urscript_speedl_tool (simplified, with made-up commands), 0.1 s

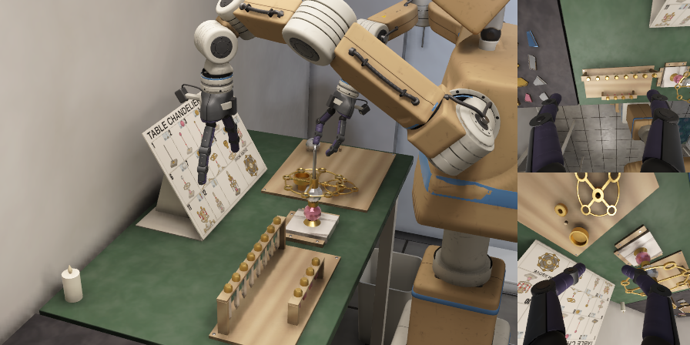R 169 778 1682, -38 91 -16, 38 0 -92, 55, tips 0 -36 146, 0 35 146. L -76 600 1226, 0 100 0, 38 0 93, 126, tips 0 75 146, 0 -74 147. Base. Camera 934, 0 45 89, 100 0 0

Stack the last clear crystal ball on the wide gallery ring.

right: speedl(in_tool([0.091, -0.208, 0.006, 0.00, 0.00, 0.00]), a=5)
right: rq_move(144)
right: set_thumb([0.000, 0.000, 0.000])
right: set_index([0.000, 0.000, 0.000])
left: speedl(in_tool([-0.003, 0.003, -0.001, 0.00, 0.00, 0.00]), a=5)
left: rq_move(0)
left: set_thumb([0.000, 0.000, 0.000])
left: set_index([0.000, 0.000, 0.000])
set_base([0.000, 0.000, 0.00])
